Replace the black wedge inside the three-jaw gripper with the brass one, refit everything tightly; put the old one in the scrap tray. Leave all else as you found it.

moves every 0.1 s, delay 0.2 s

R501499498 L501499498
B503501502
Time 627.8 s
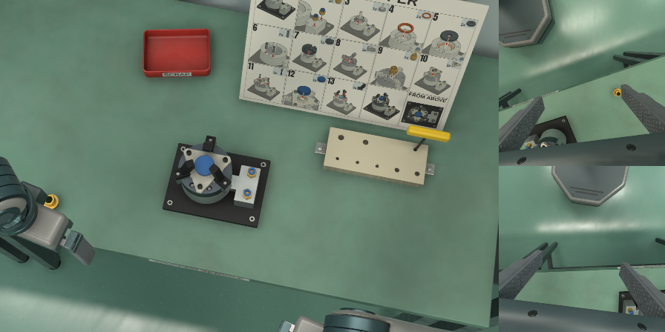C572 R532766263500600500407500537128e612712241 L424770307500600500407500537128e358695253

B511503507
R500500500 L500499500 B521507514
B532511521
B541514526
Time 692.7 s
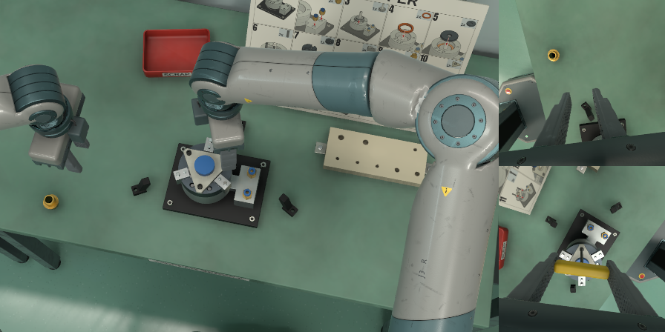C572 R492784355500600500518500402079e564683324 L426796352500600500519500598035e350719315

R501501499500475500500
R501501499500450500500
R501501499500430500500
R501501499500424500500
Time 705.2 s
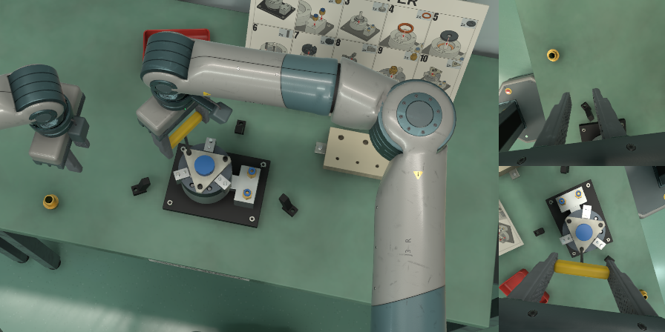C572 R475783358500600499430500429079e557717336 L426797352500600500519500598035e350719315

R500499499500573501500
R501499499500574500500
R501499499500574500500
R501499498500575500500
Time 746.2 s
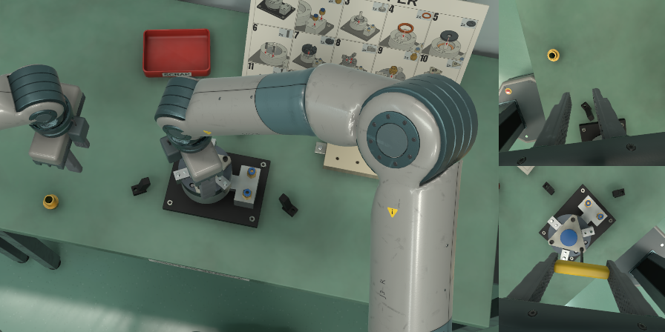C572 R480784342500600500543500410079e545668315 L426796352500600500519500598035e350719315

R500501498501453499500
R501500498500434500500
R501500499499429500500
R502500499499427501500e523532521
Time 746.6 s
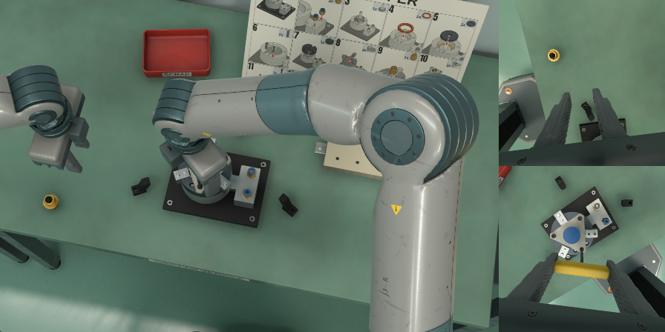C572 R480784341501600501568500427079e547670316 L426796352500600500519500598035e350719315

R501500499499427500500
R501500499500426500500
R501500499500427500500
R502500499499427500500e515530514
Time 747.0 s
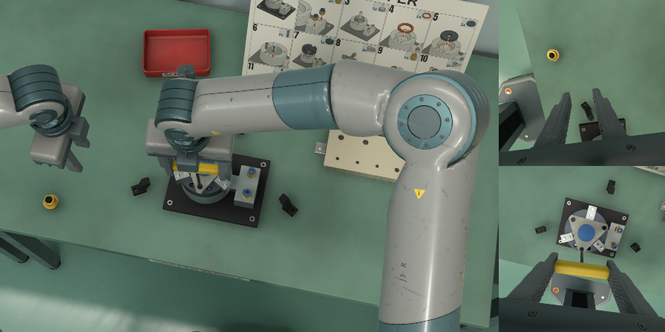C572 R480784342500600500600499502079e554679322 L426796352500600500519500598035e350718315

R502500499499427501500
R502500499499427500500
R501500499500427500500e509526511
R501500499500426500500
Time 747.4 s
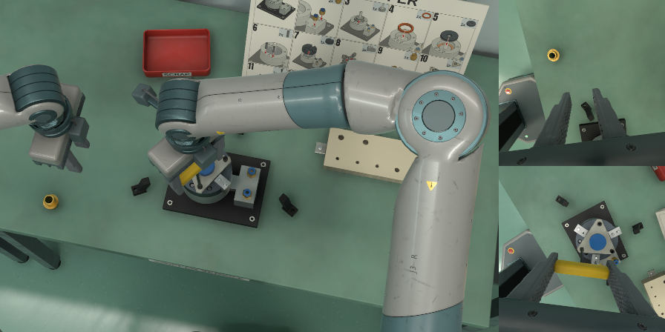C572 R480784342500600500564500576079e559688327 L426797352500600500519500598035e350719315

R501500499500427500500
R501500499500427500500e506524508
R501500499500427500500
R501500499500427500500
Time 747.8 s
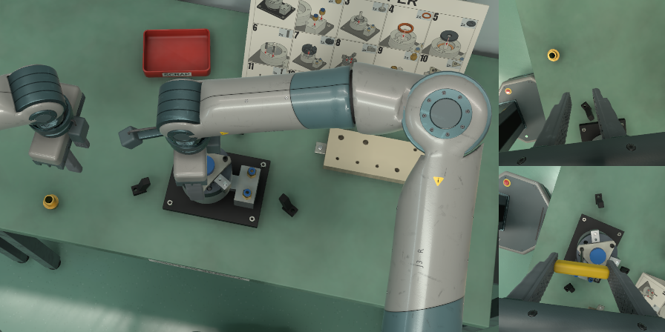C572 R480784342500600500495500600079e562696330 L426796352500600500519500598035e350718315

R501500499500427500500e504520506
R501500499500427500500
R501500499500427500500
R501500499500427500500
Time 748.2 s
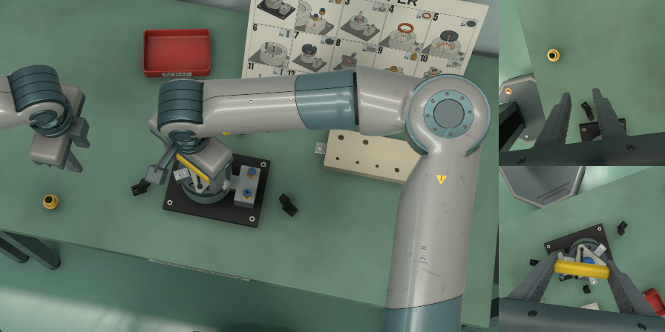C572 R480784342500600500416500554079e564703332 L426796352500600500519500598035e350719315

R501500499500428500500e500519505
R501500499500428500500
R501500499500433500500
R501496499500458500500
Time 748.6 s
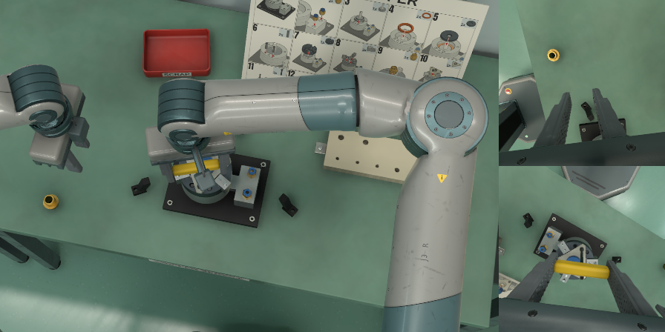C572 R480784342500600500404500472079e564709334 L426796352500600500519500598035e350719315

R501493499500491500500e501496499
R501492499500528500500
R501493499500554500500
R501497498500568500500
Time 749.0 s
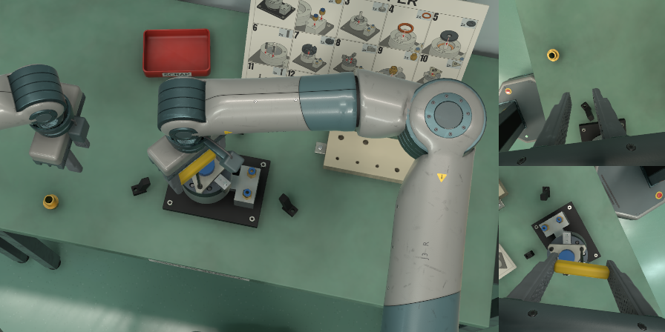C572 R480783342500600500423500436079e565712335 L426797352500600500519500598035e350719315

R501498499500573500500e498485496
R501499499500574500500
R501499499500574500500
R501499499500575500500e497482495
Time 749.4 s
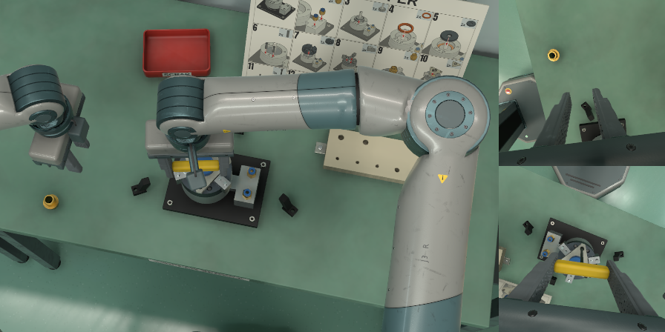C572 R480782342500600500400500496079e564706333 L426796352500600500519500598035e350719315

R501498499500575501500
R501499499500575501500
R501499499500574500500e494480493
R501499499500574500500
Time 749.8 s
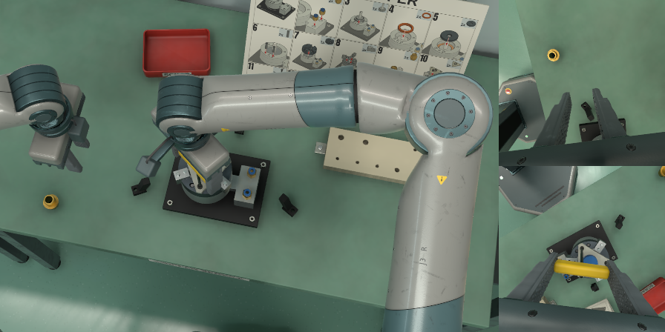C572 R480782342500600500441500581079e563700331 L426796352500600500519500598035e350719315

R501498499500575500500
R501498499501575500500
R501499499500575500500e489476490
R501499499500574500500
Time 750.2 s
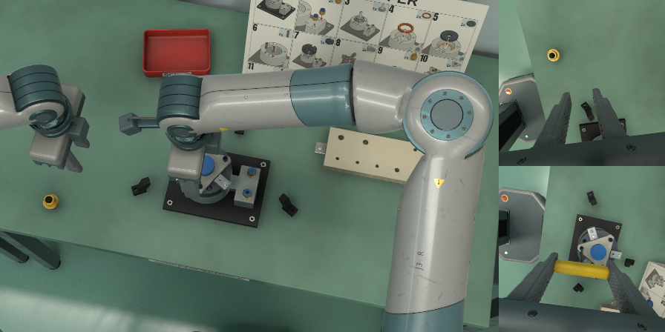C572 R480782342500600500524500597079e561693329 L426797352500600500519500598035e350719315

R501499499500575500500
R501499498500575500500
R501499498500575500500
R502499499500574500500e481473485
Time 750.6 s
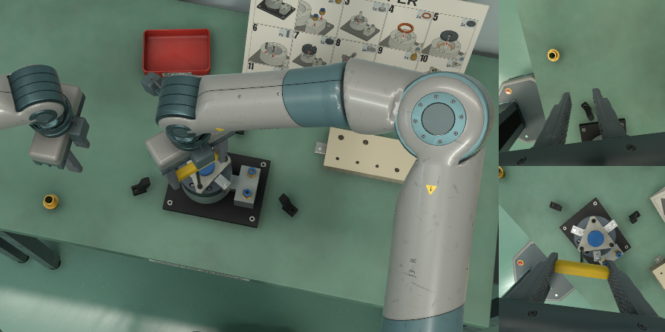C572 R480782342500600500584500554079e558684325 L426796352500600500519500598035e350719315

R501498499500574500500
R501498499500575499500
R501498499500575500500
R501499499500575500500
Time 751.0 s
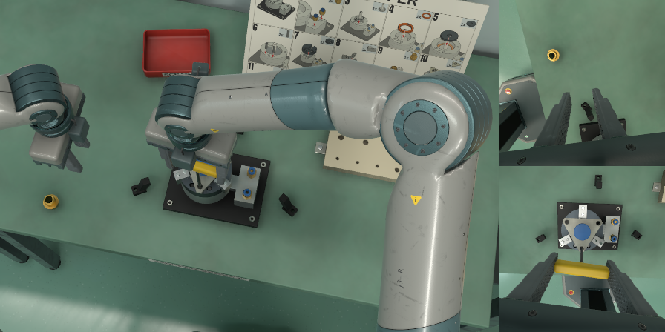C572 R480782342500600500592500460079e552674320 L426796352500600500519500598035e350719315

R501500499500570500500
R501503499500550500500
R501506499500527500500
R501506499
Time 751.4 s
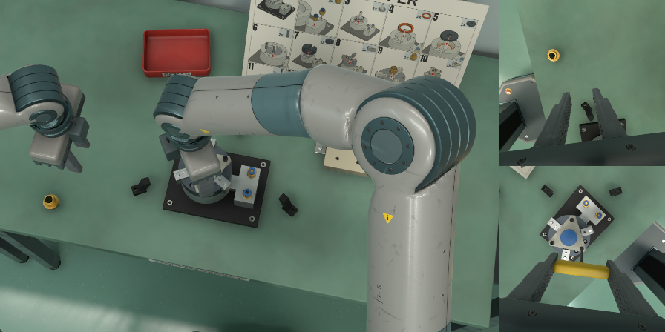C572 R480782342500600500539500408079e544665312 L426796352500600500519500598035e350719315

hold
hold
hold
hold
R501501499501475500500
